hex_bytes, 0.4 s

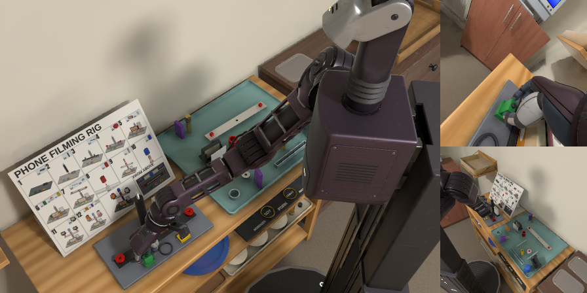R -215 1136 569, -3 100 1, -78 -2 -62, 11, tips 13 23 104, 14 56 105, 5 38 53, -9 36 47, -18 35 43. Base. Camera 1184, -1 76 65, 100 1 0

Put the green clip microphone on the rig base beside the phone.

8007F5800800800800D227E66FD8417EB8F1843800800800800800800800800800800800800
